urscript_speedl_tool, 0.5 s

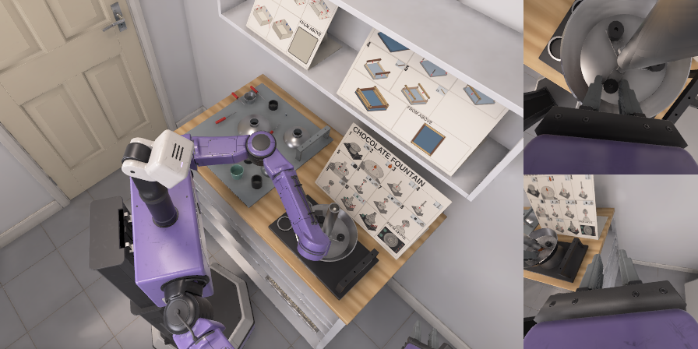R 430 1070 185, 40 53 75, 89 0 -46, 31. L 182 1209 490, 17 90 40, 92 0 -39, 32. Base. Camera 1325, 0 85 53, 100 0 0

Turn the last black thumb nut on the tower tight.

speedl(in_tool([0.000, 0.000, 0.000, 0.00, 0.00, 0.00]), a=5) # right
rq_move(170) # right
speedl(in_tool([-0.002, -0.004, -0.002, -0.32, 0.55, 0.46]), a=5) # left
rq_move(169) # left
set_base([0.000, 0.000, 0.000])
